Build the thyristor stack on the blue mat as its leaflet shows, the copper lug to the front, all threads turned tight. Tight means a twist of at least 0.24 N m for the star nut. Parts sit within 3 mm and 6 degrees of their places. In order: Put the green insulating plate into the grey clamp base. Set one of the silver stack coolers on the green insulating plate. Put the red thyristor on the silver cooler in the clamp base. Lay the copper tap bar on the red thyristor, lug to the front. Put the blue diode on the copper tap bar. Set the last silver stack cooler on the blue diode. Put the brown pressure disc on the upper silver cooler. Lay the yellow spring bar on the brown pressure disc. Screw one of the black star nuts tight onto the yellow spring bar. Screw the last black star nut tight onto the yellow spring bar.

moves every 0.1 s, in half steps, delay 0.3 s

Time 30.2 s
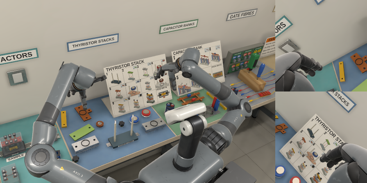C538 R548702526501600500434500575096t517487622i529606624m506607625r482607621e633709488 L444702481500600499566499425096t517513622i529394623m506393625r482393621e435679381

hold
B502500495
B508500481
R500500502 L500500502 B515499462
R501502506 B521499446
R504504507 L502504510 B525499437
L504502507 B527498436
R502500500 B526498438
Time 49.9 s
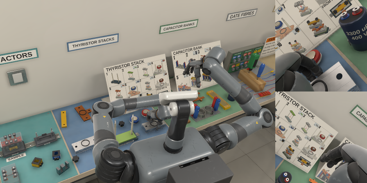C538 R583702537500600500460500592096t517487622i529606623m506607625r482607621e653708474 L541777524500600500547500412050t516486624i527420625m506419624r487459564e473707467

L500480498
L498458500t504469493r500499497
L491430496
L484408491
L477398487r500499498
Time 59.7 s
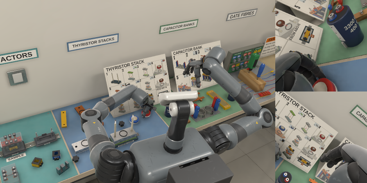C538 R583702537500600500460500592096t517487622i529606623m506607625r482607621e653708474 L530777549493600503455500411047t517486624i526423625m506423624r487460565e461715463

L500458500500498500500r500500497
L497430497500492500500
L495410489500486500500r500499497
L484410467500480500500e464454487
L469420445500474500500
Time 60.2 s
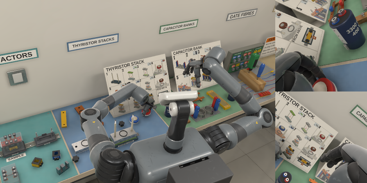C538 R583702537500600500460501592096t517487622i529606623m506607625r482607621e653708474 L530772549493600503456499410046t516486624i526423625m506423625r487460560e460711463

L461426435500472500500r500499499
L460426431500474500500
L460428429498474500500
L460432429498474500500
L459438425498472500500
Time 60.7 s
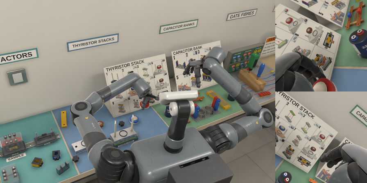C538 R583702537500600500460501592096t517487622i529606624m506607625r482607621e653708474 L523750537493600502476500403046t516486624i526423625m506423625r487458557e448698457

L456446422498472500500
L453454416498474500500
L450466415498474500500
L450480413498470500500
L453498418498468500500
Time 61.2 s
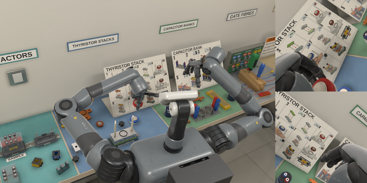C538 R583702537500600500460501592096t517487622i529606623m506607625r482607621e653708474 L512733516493600500501501400046t516486624i526423625m506423625r487458557e436687445

L463534436498468500500
L476570458498468500500
L489588480498470500500
L497588497498476500500
L500574500498482500500
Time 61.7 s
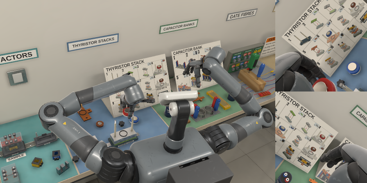C538 R583702537500600500460500592096t517487622i529606624m506607625r482607621e653708474 L500735496493600499529501404046t516486624i526423625m506424625r487458557e429686435

L500558498498486500500
L500542498500488500500
L500528500500492500500
hold
hold
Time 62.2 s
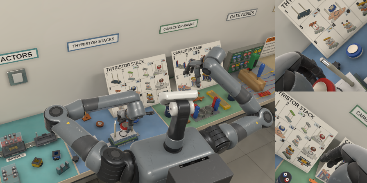C538 R583702537500600500460500592096t517487622i529606624m506607625r482607621e653708474 L499755494494600496547500412046t516486624i526423625m506424625r487458557e432694441

hold
hold
hold
L495512505
L490524508500498500500
L492524508
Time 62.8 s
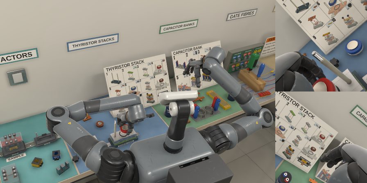C538 R583702537500600500460500592096t517487622i529606624m506607625r482607621e653708474 L499757495494600496549500413046t516486624i526423625m506424625r487458557e432695442

L495518505
L497514503
L498514500
L500514500
L500512500
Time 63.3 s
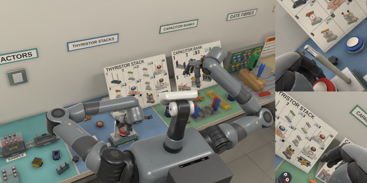C538 R583702537500600500460500592096t517487622i529606624m506607625r482607621e653708474 L498763496494600496550500413046t516486624i526423625m506424625r487458557e432697442

hold
L502502500
hold
hold
Lt502484498i499508499m500508498r500499499
L500500498t501495500i500503500m500503500r500499500
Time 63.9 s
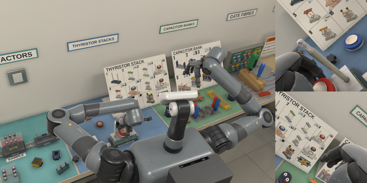C538 R583702537500600500460500592096t517487622i529606624m506607625r482607621e653708474 L497765496494600496550500413047t516486624i526423625m506423625r486457557e432698442

Lt500501500i500499500m500499500r500501500
L500496500t500501500i500499500m500499500r500501501
L502482500t500502500i500498500m500498500
L500464500t501496500i500502500m500502500r500501510
L496440501500498500500t501490499i500505499m500505499r500501508
L487424507500492500500t501483498i499508499m500508498r500500503
L468440523502482500500t500499500i500499500m500499500r500500502
L449466540502470498500
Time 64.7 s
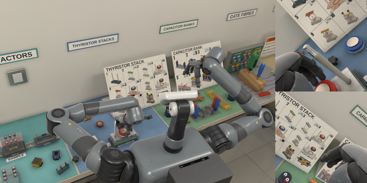C538 R583702537500600500460501592096t517487622i529606624m506607625r482607621e653708474 L497760496494600496550500413048t517486624i526422625m506422625r487460563e432695441

L439482548502464498500m500496501
L437486549502464500500i500499500r500500501
L439486548502464500500
L439486546502464500500
L439486546502464500500
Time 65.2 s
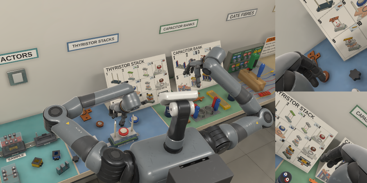C538 R583702537500600500460500592096t517487622i529606623m506607625r482607621e653708474 L486748505496600496569500427043t517483624i526423625m506423625r487460566e431691440

L439486546502464500500
L439486548502464500500
L439486548502464502500
L439486546502464502500
L439486546504464499500
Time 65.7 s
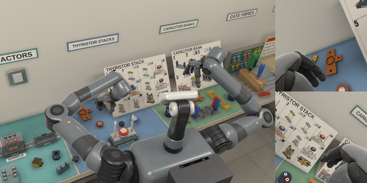C538 R583702537500600500460500592096t517487622i529606623m506607625r482607621e653708474 L469744518499600496589500455044t517483624i526423625m506423625r487460566e433691442

L441486546504466499500
L439486546502464500500
L439488548502464500500
L441494548502464500500
L443512546504466501500
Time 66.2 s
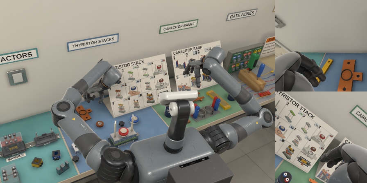C538 R583702537501600500460500592096t517487622i529606624m506607625r482607621e653708474 L453741531500600498599500487044t517483624i526423625m506423625r487460566e440690449

L448538540504470501500
L463572527502480502500
L482594512500490502500
L495596503
L498584500502500500500
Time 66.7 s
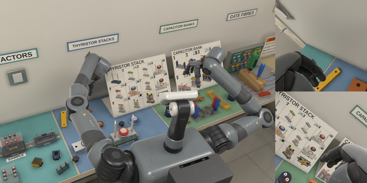C538 R583702537501600500460500592096t517487622i529606624m506607625r482607621e653708474 L438745543501600500598499518044t517483624i526423625m506423625r487460566e452695459

L500564500
L502542500
L502520500
hold
hold
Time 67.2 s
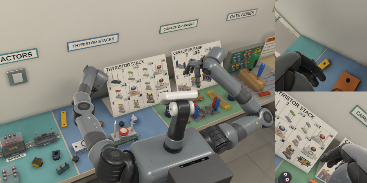C538 R583702537501600500460500592096t517487622i529606623m506607625r482607621e653708474 L436766544501600500598499521044t517483624i526423625m506423625r487460567e455704461

hold
L496514501
L493530504500500502500t500498500i500503500m500502500
L495538503t500495500i500502500
L498532502t500498500m500502500
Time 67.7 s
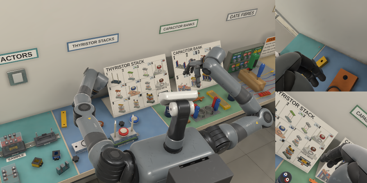C538 R583702537500600500460500592096t517487622i529606623m506607625r482607621e653708474 L436768544501600500598499520044t517483624i526423625m506423625r487460566e455705461

L500520500i500501500
hold
hold
Lt500501500
Lt500498500i500502500m500503500
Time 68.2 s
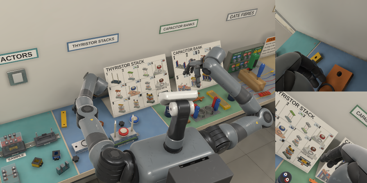C538 R583702537500600500460500592096t517487622i529606623m506607625r482607621e653708474 L436776544500600500598500521039t517480624i526426625m506425625r487460567e457709462

Lt500495500i500505500m500505500
L500502500m500505500
Lt500495500i500505500m500501500
Lt500496500i500505500m500499500
Lt500495500i500505500
Lt500495500i500505500
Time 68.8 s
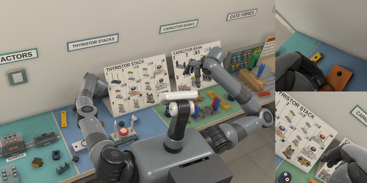C538 R583702537500600500460500592096t517487622i529606624m506607625r482607621e653708474 L435776544500600500598500521031t517477624i526430625m506429625r487460567e457709462

Lt500495500i500503500
Lt500495500i500501500
Lt500499500i500502500m500501500
L500502500t501489497i499508498m500506498r500500499
Lt502478492i499514496m500511496r500500497
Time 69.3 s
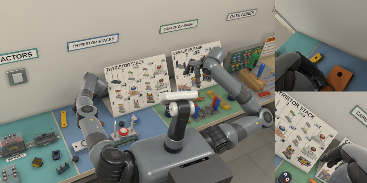C538 R583702537500600500460500592096t517487622i529606624m506607625r482607621e653708474 L436775544500600500598500521025t517472624i525433625m506428625r487460567e457709462

L500504500t503470488i499518494m500514495
Lr500500497
Lr500500497
L500502500r500500497
Lr500500497
hold
Lr500499497
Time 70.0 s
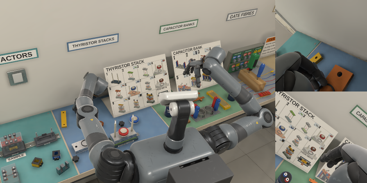C538 R583702537500600500460500592096t517487622i529606623m506607625r482607621e653708474 L435776544500600500598500521024t517471624i525433625m506429624r487460562e457709462

L500498500
L500482500
L500460500r500499499
L500426500
L500400498
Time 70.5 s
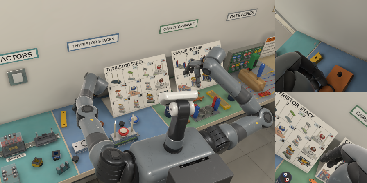C538 R583702537501600500460501592096t517487622i529606623m506607625r482607621e653708474 L436775544500600500598500521024t515471624i525433625m506429625r487459558e457708462

L502388498
L502390498500502500500
L509396494500508500500
L519406485500516500500
L531426473500526500500
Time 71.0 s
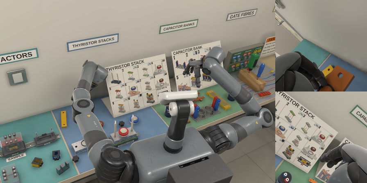C538 R583702537501600500460501592096t517487622i529606623m506607625r482607621e653708474 L436751544500600500598500520024t515471624i525434625m506429625r487458557e453696460

L540446467500532500500
L541466462498536500500
L543478464500536498500
L544484466500536498500
L544486466500536498500
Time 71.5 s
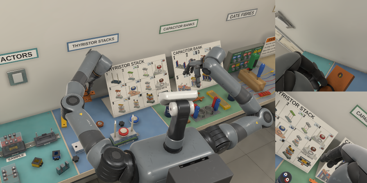C538 R583702537500600500460501592096t517487622i529606623m506607625r482607621e653708474 L444733537499600500600501495024t515471624i525434625m506429625r487458557e442686451

L543486464500536500500
L543486462500538500500e473500469
L545486461498538500500
L543486464498536498500
L544484466500536498500
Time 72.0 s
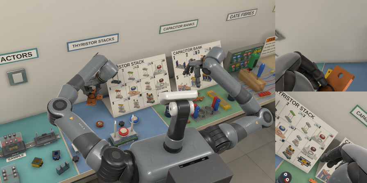C538 R583702537500600500460501592096t517487622i529606624m506607625r482607621e653708474 L456730528500600501592500461024t515471624i525434625m506429625r487458557e433684441

L543486464500536500500
L543486462500536500500
L543486462500536498500
L543488464500536500500
L544490466500536500500
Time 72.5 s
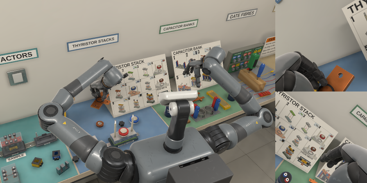C538 R583702537500600500460501592096t517487622i529606624m506607625r482607621e653708474 L467727518500600500574500432024t514471624i525434625m506429625r487458557e428683432

L544494466500536500500
L543496464500536498500
L543502464498538498500
L541506464500538500500
L539510465500536500500
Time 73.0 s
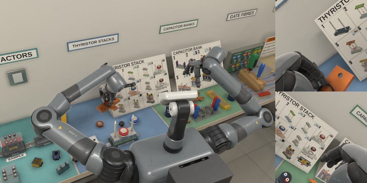C538 R583702537500600500460501592096t517487622i529606624m506607625r482607621e653708474 L479726509500600501546500411024t514471624i525434625m506429625r487458557e424683426

L538510467500532500500
L531506475500526500500
L523504483500518498500
L512502489500510498500
hold
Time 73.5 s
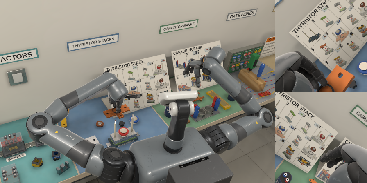C538 R583702537500600500460501592096t517487622i529606624m506607625r482607621e653708474 L490729500500600500517500401024t514471624i525434625m506429625r487458557e422685421

hold
hold
L513500495498496500500
L528504490500494500500
L534506488500494500500
L530508487500494500500
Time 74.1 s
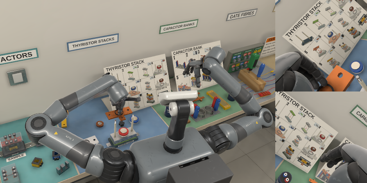C538 R583702537501600500460501592096t517487622i529606623m506607625r482607621e653708474 L491730499501600500513500401024t514471624i525434625m506429625r487458557e422685421

L519510492
L507512496
L502516498
L500520498
L500524498
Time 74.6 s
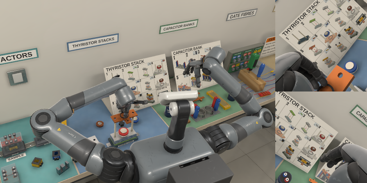C538 R583702537500600500460501592096t517487622i529606623m506607625r482607621e653708474 L498733497501600500517500401024t514471624i525434625m506429625r487458557e424686427

L502528500
L502534500
L500542498
L500554498
L500560500
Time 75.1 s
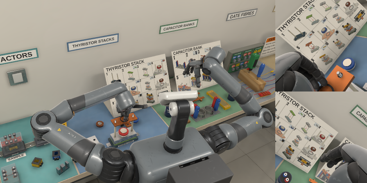C538 R583702537500600500460500592096t517487622i529606624m506607625r482607621e653708474 L498740496501600500517500401024t514471624i525434625m506429625r487458557e424689427

L500550498
L500530498
L502520498
L502516500t505471489i499517494
L500508500t504480493i499511496m500509496r500500502
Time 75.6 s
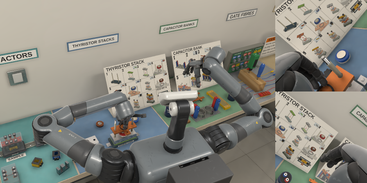C538 R583702537501600500460501592096t517487622i529606624m506607625r482607621e653708474 L498754496501600500517500401024t514471624i525434625m506429625r487458557e424695429

Lt503498498i500499499m500501499r500501505
Lt503510500i501490500m500495500r500500507
Lt502512500i501489500m500493500r500501506
Lt501512501i501491500r500501505
Lt500505500i500497500m500498500
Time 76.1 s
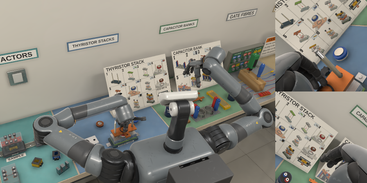C538 R583702537500600500460500592096t517487622i529606623m506607625r482607621e653708474 L498757496501600500517500401024t515472623i525433625m506429624r487458559e424696429

L500496498
L500480498
L500458500t500502500i500498500m500498500
L503430503500498502500t500508500i501493500m500492500
L506410509t500512500i501489500m500488500
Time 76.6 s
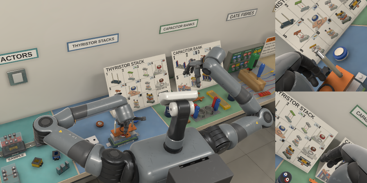C538 R583702537500600500460500592096t517487622i529606623m506607625r482607621e653708474 L498756496501600500517500401044t517484624i526423625m506423624r487459567e424695429

L512404524498498502500i501491500m500491500e518454518
L518410543498496502500t500505500
L526426562498496502500
L531452575499498504500
L533500577499498504500
